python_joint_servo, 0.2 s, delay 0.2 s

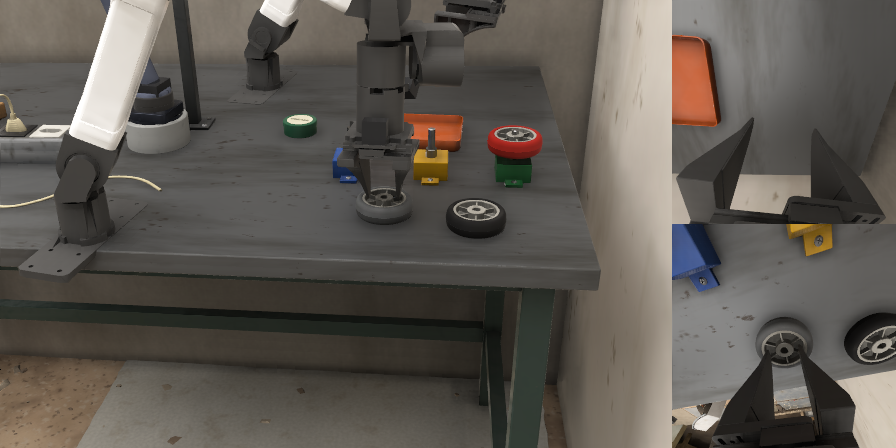R joints 19 26 91 65 96 103, 413 -151 35, 1 -12 -99, 99 11 -1, 36. L joints 0 30 72 83 89 0, 398 294 101, -9 -2 -100, 0 100 -2, 75. Camera 657 -1068 493, -28 84 -47, 95 30 -3
right.servo_j([0.338, 0.451, 1.596, 1.127, 1.682, 1.798])
right.gripper.move(0.036)
left.servo_j([0.007, 0.522, 1.264, 1.447, 1.551, 0.002])
left.gripper.move(0.075)

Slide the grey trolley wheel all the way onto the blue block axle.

right.servo_j([0.338, 0.451, 1.626, 1.089, 1.684, 1.798])
